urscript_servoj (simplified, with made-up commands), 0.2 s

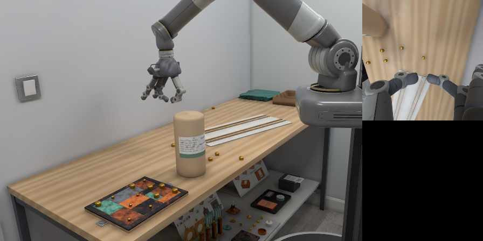R joints -23 42 -46 91 13 73 -23, 643 -94 197, -1 0 -100, 87 -49 -1, 18, tips 0 -22 158, 30 123 158, 0 19 160, -30 117 163. Torso joints 715. Base. Camera 268 1203 510, 24 -93 -28, -97 -23 -5
servoj([-0.3963, 0.7409, -0.8064, 1.5898, 0.2327, 1.2667, -0.4088])
rq_move(225)
set_thumb([0.000, -0.022, 0.158])
set_index([0.030, 0.123, 0.158])
set_middle([0.000, 0.019, 0.160])
set_ring([-0.030, 0.117, 0.163])
set_torso([0.715])
set_base([0.000, 0.000, 0.0000])

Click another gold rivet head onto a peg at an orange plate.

servoj([-0.3713, 0.7835, -0.7699, 1.6152, 0.2970, 1.1773, -0.4193])
set_index([0.030, 0.125, 0.157])
set_ring([-0.030, 0.124, 0.157])
set_base([0.000, 0.000, -0.0003])
